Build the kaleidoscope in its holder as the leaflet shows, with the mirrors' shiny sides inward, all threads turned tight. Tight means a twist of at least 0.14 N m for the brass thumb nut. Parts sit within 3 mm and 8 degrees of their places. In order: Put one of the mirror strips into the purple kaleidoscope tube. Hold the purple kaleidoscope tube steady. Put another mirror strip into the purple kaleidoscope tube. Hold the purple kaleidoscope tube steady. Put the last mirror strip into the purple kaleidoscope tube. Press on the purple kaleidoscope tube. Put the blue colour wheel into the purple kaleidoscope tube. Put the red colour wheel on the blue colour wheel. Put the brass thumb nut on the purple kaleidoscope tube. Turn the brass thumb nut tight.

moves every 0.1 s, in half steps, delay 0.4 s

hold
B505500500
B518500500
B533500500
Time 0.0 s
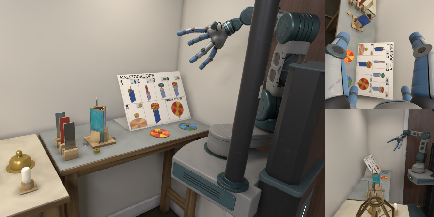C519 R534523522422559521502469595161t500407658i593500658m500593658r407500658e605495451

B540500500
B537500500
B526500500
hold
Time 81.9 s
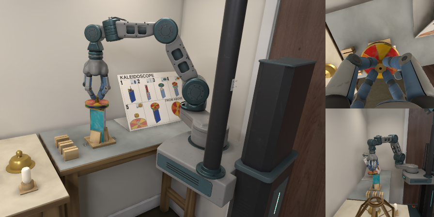C519 R432577508500600500592500461021t500481657i521500657m500521657r482500657e504504503

R503498500500616500500m500481490
R503500500500616500500
R503500500500616500500
R501500498500616500500
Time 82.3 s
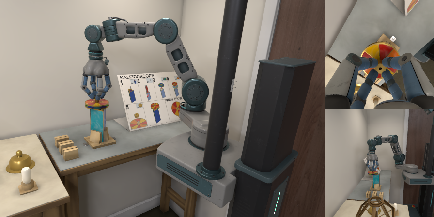C519 R432577508500600500541500409019t500482656i520500657m500520657r482500656e504504503

R501500498500616500500e500504503
R501500498500614500500
R503500500498614499500
R501500498499616502500
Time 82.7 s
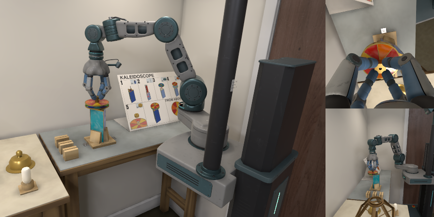C519 R433577508500600500468500405019t500482656i520500657m500520657r482500656e504503502

R501500498500616500500
R501498498500616500500
R500500497498616499500
R500500497499616502500
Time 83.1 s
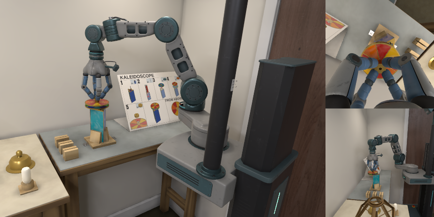C519 R433577508500600500404500472019t500482656i520500657m500520657r482500656e504503502

R500500497500616500500
R498500499500616500500
R498500499500614500500
R498500499499614502500
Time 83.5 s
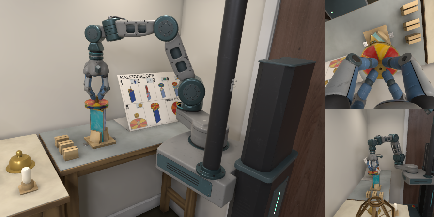C519 R433577508500600500411500545019t500482656i520500657m500520657r482500656e504502502

R499500502499616502500
R499500502500616500500e498500499
R497500500500616500500
R497498500500616500500
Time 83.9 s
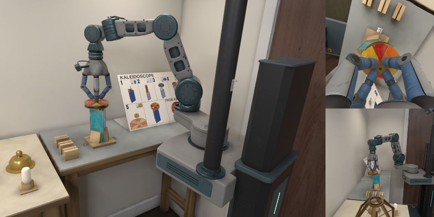C519 R433577508500600500485500599019t500482656i520500657m500520657r482500656e504501500

R498498499500612500500
R500500500500592500500
R500500503500566500500
R499498502500534500500
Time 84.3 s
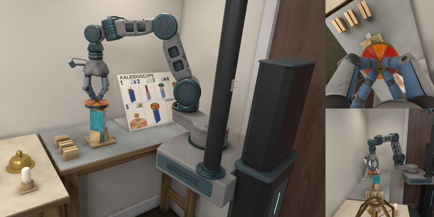C519 R433577508500600500565500576019t500482656i520500657m500520657r482500656e503500500

hold
R498498499499502502500t500509496i483500491m500483491r515500492
Rt500507497i486500493m500486493r511500494
hold
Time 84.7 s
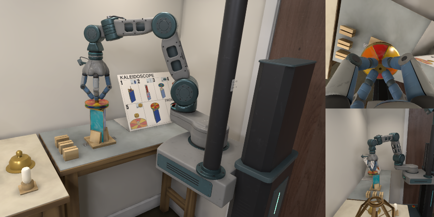C519 R433577508501600500597499523019t500482656i520500657m500520657r482500656e502499498

R500500500500498500500t500505498i490500495m500490495r509500496
R500500500500494500500t500502499i496500498m500496498r503500498
R500500500500482500500t500499500i501500500m500501500r499500500
R501500498500442500500t500497500i503500500m500503500r497500500
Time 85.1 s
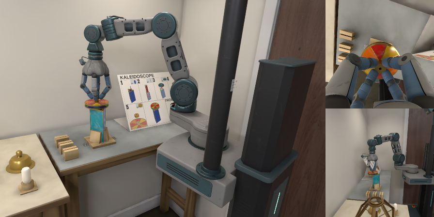C519 R432577508500600500599500513019t500482656i520500657m500520657r482500656e503499498

R501500498500402500500t500495500i505500500m500505500r495500500
R501500498500384500500t500493500i506500500m500506500r493500500
R501500498500382500500i504500500m500505500r494500501e505506511
R503500500500380500500t500496501m500503500
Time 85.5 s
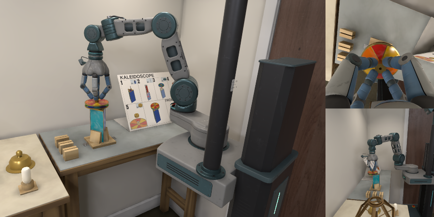C519 R432577508500600500598500519022t500481657i522500657m500521657r481500656e503499499

R503500502500380500500m500501500r498500501
R500500500500380500500
R500500500500380500500m500499500
R502500501500380500500r499500500
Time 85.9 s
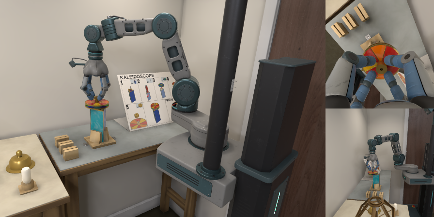C519 R432577507500600500565500576033t500475657i527500657m500526657r476500656e503500500

R502500501500380500500
R500500500500380500500
R502500501500382500500
R502500501500382500500e503510507
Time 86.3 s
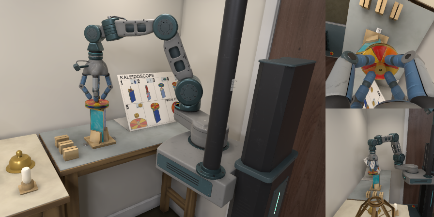C519 R433577508500600500471500596037t500472658i528500657m500528657r473500657e504501501

R500500500500380500500
R500500503500380500500
R499500502501380498500
R499500502501380498500
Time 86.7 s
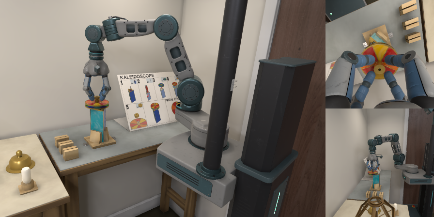C519 R433577508500600500407500538037t500472658i528500657m500528657r472500657e504501501

R499500502500380500500
R499500502500382500500
R500500500500382500500
R498500499500380500500
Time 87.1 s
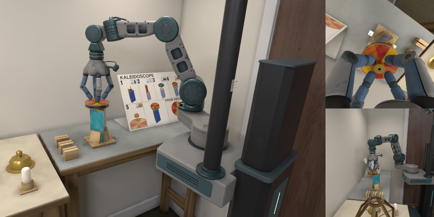C519 R433577508500600500412500452037t500472658i528500657m500528657r472500657e504503502

R498500499502380501500
R498500499502380501500
R498500499500380500500
R498500499500380500500e501510506
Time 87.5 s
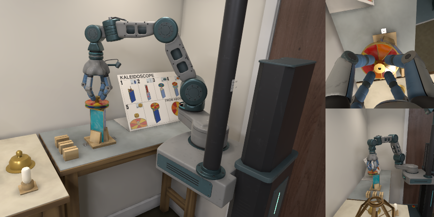C519 R433577508501600500481500402037t500472658i528500657m500528657r472500657e504503503

R500500500500390500500
R503498500500430500500
hold
hold
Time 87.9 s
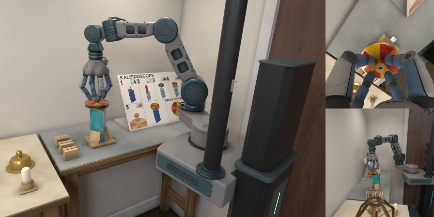C519 R432577508500600500565500424037t500472658i528500657m500528657r472500657e504504503

hold
R500500500500500500500
hold
Rt500511500i489500500m500489500r511500500
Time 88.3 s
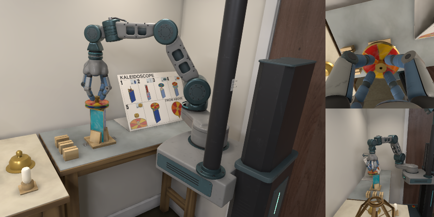C519 R432577508500600500594500467037t500472658i528500657m500528657r472500657e504505503

R500500500500502500500t500504498i495500498m500495498r505500498
Rt500504500i497500500m500497500r504500500
R500500500500502500500t500505500i501500500r505500500
R500500500500504500500t500503501m500502501r503500501
R500500500500504500500t500505500r504500500
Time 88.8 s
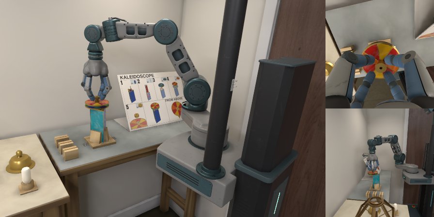C519 R432577508500600500594500467033t500474658i527500657m500526657r474500657e504505503

R502500501500528500500t500503498i495500498m500496498r503500498
R502500501500572500500t500507496i488500495m500489495r509500495
R502500501500604500500t500508496i486500494m500487494r511500494
R502500501500616500500t500509496i487500494m500487495r512500494
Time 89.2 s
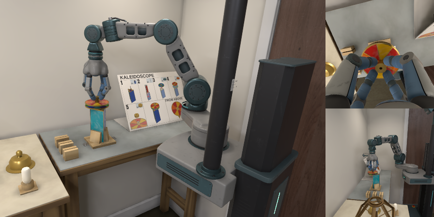C519 R432577508500600500594500465024t500480658i524500658m500523657r481500657e504505503

R503498500500616500500t500510495i485500493m500486494r513500493
R503498500500616500500t500511495i484500492m500484493r515500492
R501500498500616500500t500512494i482500491m500483491r517500491
R501500498500616500500
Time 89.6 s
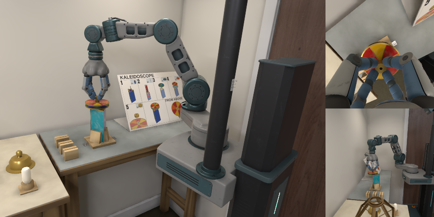C519 R432577508500600500569500427020t500482657i522500657m500521656r483500656e504504503

R503500500500616500500
R504500498500616500500e500502500
R502500497500616500500
R501500498500616500500
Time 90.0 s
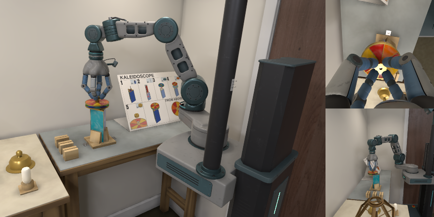C519 R433577509500600500490500401019t500483657i521500656m500520656r483500656e504503503

R501500498499616502500
R501500498497616500500
R501500498498616499500
R500500497500614500500
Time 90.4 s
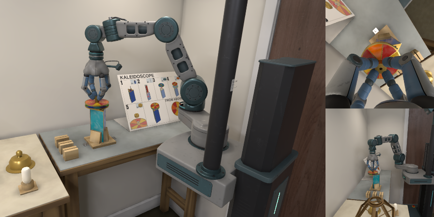C519 R433577508500600501418500443019t500483656i521500656m500520656r483500656e504503502

R500498497500614500500
R500500500500616500500
R498500499500616500500
R497498498499616502500i482499491m499482491r516499491e502500501
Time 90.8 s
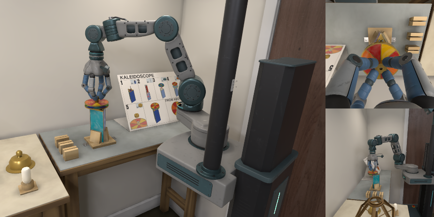C519 R433577508500600500403500525019t500483656i521500656m500520656r483500656e504502502

R497500500499616502500i482499491m499482491r516499491
R499500502500616500500i482499491m499482491r516499491
R498498499500616500500i482498491m499482491r516498491
R498498499500616500500i482498491m499482491r516498491
